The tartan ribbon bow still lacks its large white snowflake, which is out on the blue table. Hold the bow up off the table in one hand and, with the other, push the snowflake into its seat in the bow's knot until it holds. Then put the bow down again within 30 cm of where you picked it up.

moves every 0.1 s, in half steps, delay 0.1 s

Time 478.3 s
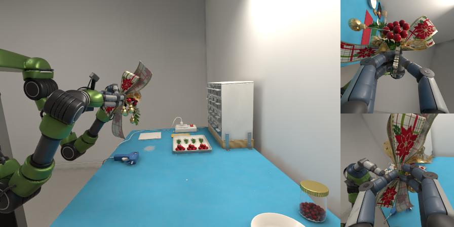C510 R449513428561508579573532440002t500493641i512517648m488508644e371578386 L443513439541505409510401499000t500508644i512491646m488490647e357588502

hold
hold
Rt500512494m500489495
hold
hold
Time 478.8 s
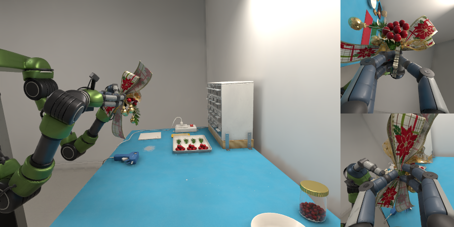C510 R449513428561508579573532440002t500494641i512517648m488508644e371578386 L443513439541505409510401499000t500508644i512491646m488490647e357588502

hold
Rt500514494i500478491m500487495
Ri500478490m500487494
hold
hold
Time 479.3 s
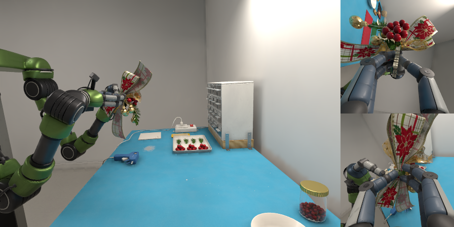C510 R449513428561508579573532440002t500494641i512517648m488508644e371578386 L443513439541505409510401499000t500508644i512491646m488490647e357588502

Rt500513494i500479491m500488495
hold
Rt500512494i500480491
Rt500511495m500489495
hold
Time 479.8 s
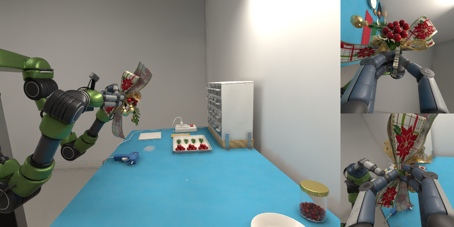C510 R449513428561508579573532440002t500494641i512517648m488508644e371578386 L443513439541505409510401499000t500508644i512491646m488490647e357588502

Rt500512495
Ri500479491m500488495
hold
hold
hold
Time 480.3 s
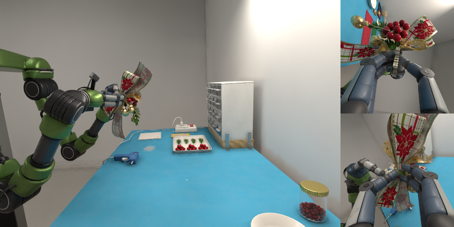C510 R449513428561508579573532440002t500494641i512517648m488508644e371578386 L443513439541505409510401499000t500508644i512491646m488490647e357588502

hold
hold
hold
hold
hold
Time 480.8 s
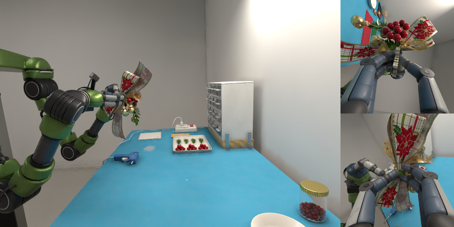C510 R449513428561508579573532440002t500494641i512517648m488508644e371578386 L443513439541505409510401499000t500508644i512491646m488490647e357588502

hold
hold
hold
hold
hold
